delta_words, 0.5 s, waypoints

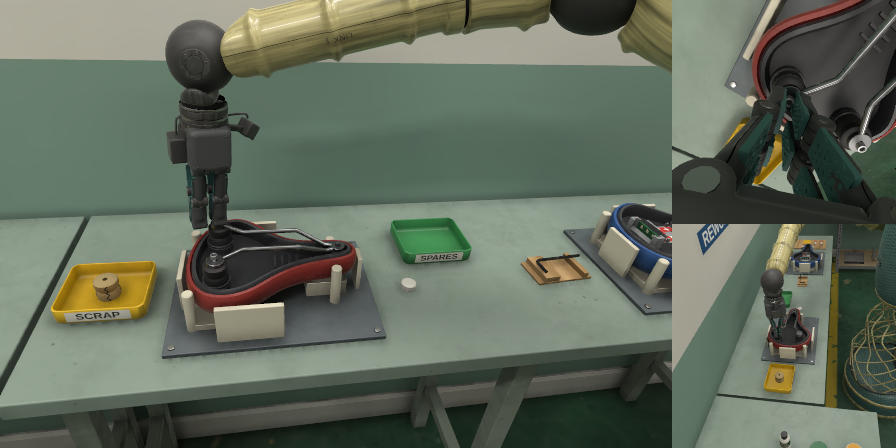R -176 387 586, -6 100 -4, 44 -1 -90, 9. Camera 511, 3 56 83, 100 -5 0

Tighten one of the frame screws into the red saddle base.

R right 3 up 2 near 3 ccw 19 open 15
